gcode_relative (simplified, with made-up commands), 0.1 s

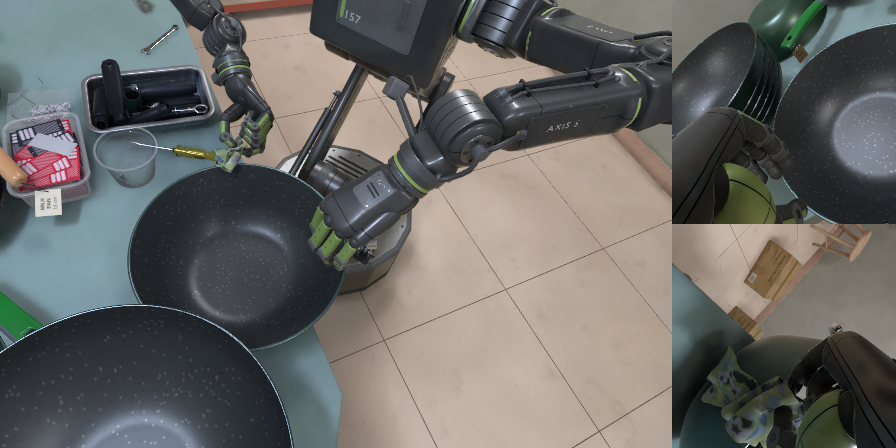R 412 -97 107, 93 22 -28, -31 89 -34, 0, tips 18 37 106, 19 51 108, 7 45 62, -10 43 56, -22 42 51. L 534 169 232, 0 -1 -100, -82 57 0, 26, tips 15 -26 124, 21 -67 125, 4 -67 125, -12 -68 121, -28 -70 109. Camera 849 244 750, -53 -15 -83, -48 86 16

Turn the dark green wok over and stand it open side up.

T1 G91 G1 X0.1 Y0.6 Z-3.8 A0.0 B-0.4 C-1.5 S0.4
T2 G91 G1 X0.0 Y0.0 Z0.0 A0.0 B0.0 C0.0 S26.0
